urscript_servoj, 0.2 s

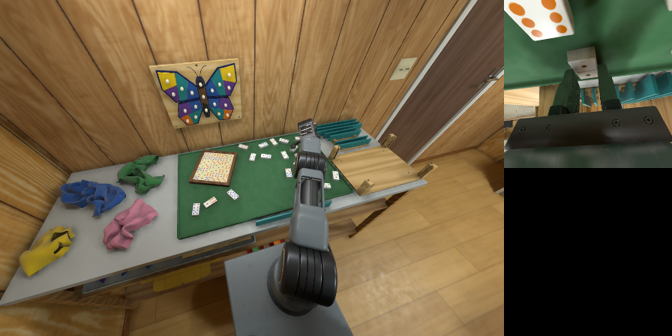R joints 29 78 29 -30 60 -110, 627 -411 37, 2 -50 -87, 100 4 0, 27. Torso joints 484. Base. Camera 15 144 689, 64 -19 -75, -28 -96 0
servoj([0.5119, 1.3534, 0.5047, -0.5157, 1.0521, -1.9128])
rq_move(182)
set_torso([0.484])
set_base([0.000, 0.000, 0.0000])

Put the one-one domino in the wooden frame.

servoj([0.5120, 1.3346, 0.5167, -0.5136, 1.0580, -1.9172])
rq_move(202)
set_base([0.000, 0.000, -0.0001])
